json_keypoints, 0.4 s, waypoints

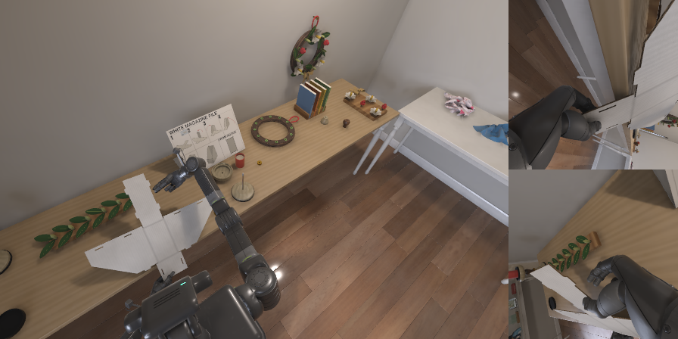R 671 -107 1007, -16 98 -14, 65 0 -76, 29, tips 15 25 124, 24 68 125, 6 69 125, -10 40 66, -21 39 60. L 388 11 744, 20 -96 21, -74 0 67, 0, tips 15 -39 124, 23 -51 124, 7 -51 125, -10 -42 56, -22 -42 51. Base. Camera -79 -68 1961, 48 -40 -78, -59 -80 4
{"right": {"points": [690.0, -224.0, 1024.0, 655.2, -106.7, 1025.9, 686.8, -106.7, 989.1], "thumb": [15.0, 25.0, 124.4], "index": [23.7, 68.2, 125.0], "middle": [6.4, 68.9, 125.3], "ring": [-10.0, 40.0, 66.2], "little": [-21.3, 39.1, 59.6]}, "left": {"points": [364.5, 125.8, 718.3, 380.7, 11.0, 750.6, 395.5, 11.0, 737.1], "thumb": [14.8, -38.6, 124.4], "index": [22.5, -51.0, 124.4], "middle": [6.9, -50.7, 125.2], "ring": [-9.6, -41.9, 56.3], "little": [-22.0, -42.1, 51.0]}, "base": [0.0, 0.0, 0.000]}

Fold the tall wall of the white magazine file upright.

{"right": {"points": [682.1, -221.5, 1015.7, 652.1, -103.3, 1020.1, 680.2, -103.0, 986.9], "thumb": [15.0, 30.0, 124.4], "index": [23.7, 64.2, 125.0], "middle": [6.4, 63.9, 125.3], "ring": [-10.1, 40.5, 65.9], "little": [-21.5, 39.1, 59.2]}, "left": {"points": [363.9, 125.4, 717.9, 380.3, 10.6, 750.3, 395.1, 10.6, 736.8], "thumb": [17.2, -66.6, 111.4], "index": [20.8, -42.2, 120.4], "middle": [4.6, -36.5, 117.2], "ring": [-10.2, -42.4, 55.8], "little": [-21.8, -42.2, 50.7]}, "base": [0.2, -0.2, 0.000]}
